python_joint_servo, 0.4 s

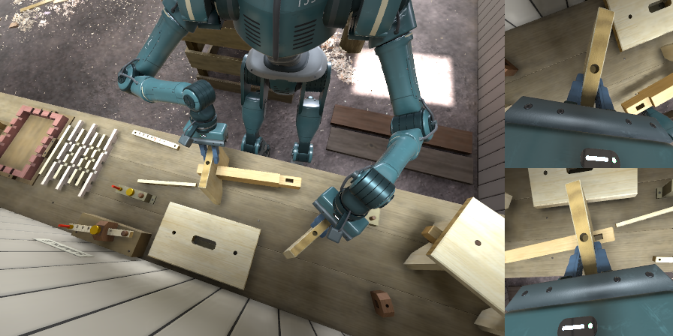R joints 49 42 -57 130 -135 102 65, 416 -151 188, 41 2 -91, 6 -100 1, 22. L joints 46 31 -31 96 -127 94 -4, 555 190 195, 33 -26 -91, -62 -78 0, 22. Torso joints 434. Base. Camera 637 88 826, -31 -16 -94, -22 97 -9
right.servo_j([0.857, 0.731, -0.988, 2.270, -2.359, 1.782, 1.140])
right.gripper.move(0.022)
left.servo_j([0.795, 0.550, -0.546, 1.669, -2.220, 1.640, -0.069])
left.gripper.move(0.022)
torso.move(0.434)
base.move(0.000, 0.000, 0.000)

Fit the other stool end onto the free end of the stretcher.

right.servo_j([0.909, 0.724, -1.079, 2.284, -2.373, 1.793, 1.312])
right.gripper.move(0.001)
left.servo_j([0.677, 0.595, -0.571, 2.001, -2.353, 1.747, 0.417])
left.gripper.move(0.000)
